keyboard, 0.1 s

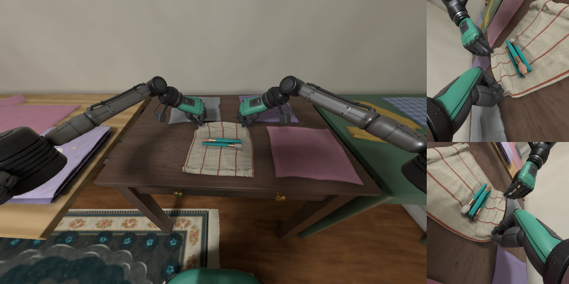R 121 376 474, -1 95 32, -99 -6 13, 0, tips 14 41 125, 22 51 126, 3 51 126, -12 47 122, -28 49 110. L -75 376 489, 6 95 32, -100 6 -1, 0, tips 15 -40 125, 22 -51 126, 3 -49 126, -12 -47 122, -28 -49 109. Base. Head 3 32. Camera 1196, -2 71 70, 100 3 0

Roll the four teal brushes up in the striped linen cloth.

R> a1 r4 s5 L> r5 s5
